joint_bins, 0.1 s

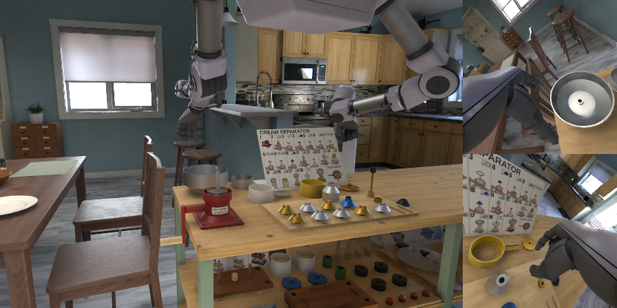R joints -34 35 112 -12 -68 88, 282 -503 1027, 2 -4 -100, 48 -87 5, 18, tips 15 24 124, 23 71 126, 5 43 74, -11 40 66, -27 38 59. L joints 34 -19 55 157 54 -167, 641 -28 1046, 0 0 -100, -100 0 0, 96, tips 15 12 123, 26 -105 124, 5 -106 125, -16 -106 122, -40 -102 103. Torso joints 712. Base. Camera -555 540 1241, 83 -52 -19, -53 -85 0

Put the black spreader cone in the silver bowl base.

120 135 120 129 134 145 36 128 129 128 128 125 128 128 128 128 128 128 128 128 128 128 128 128 128 128 128 128 255 128 128 128 128 128 128 128 128 128 128 128 128 128 128 128 128 128 128 128
